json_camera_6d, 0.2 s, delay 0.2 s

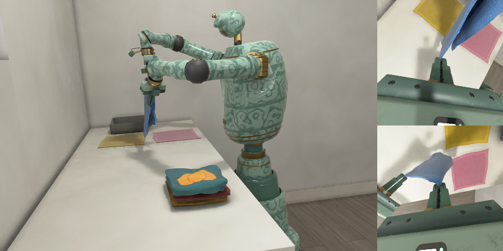R -201 -244 1680, 7 97 24, -15 -23 96, 4. L -190 -113 1572, -26 70 67, 86 -15 49, 3. Base. Camera 1282, -6 -97 -22
{"right": {"position": [-0.201, -0.244, 1.680], "rotation": [-0.986, 0.100, -0.134, -0.154, -0.229, 0.961], "gripper": 0.004}, "left": {"position": [-0.190, -0.113, 1.572], "rotation": [-0.438, -0.698, 0.566, 0.862, -0.146, 0.485], "gripper": 0.003}, "base": [0.000, 0.000, 0.000]}

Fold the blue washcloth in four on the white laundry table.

{"right": {"position": [-0.196, -0.236, 1.681], "rotation": [-0.912, 0.149, -0.383, -0.407, -0.196, 0.892], "gripper": 0.000}, "left": {"position": [-0.179, -0.115, 1.553], "rotation": [-0.402, -0.629, 0.665, 0.898, -0.130, 0.420], "gripper": 0.005}, "base": [0.000, 0.000, 0.000]}
